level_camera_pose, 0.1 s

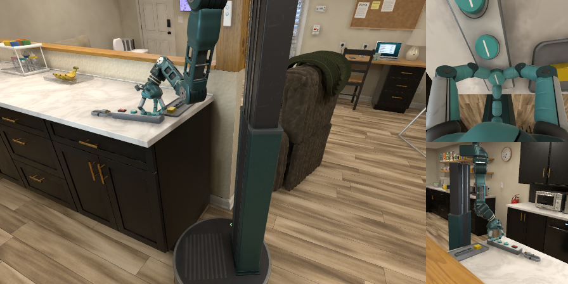R -282 458 1070, -2 100 -3, 85 3 53, 28, tips 0 -22 135, 18 11 135, -20 11 135. Base. Camera 491, 1 49 87, 100 -1 0
R430615518498600497585503553028t500500500i500500500m500500500 B500500500

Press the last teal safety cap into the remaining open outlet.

R430613518498600497585503553031t500499500i502501500m500501500
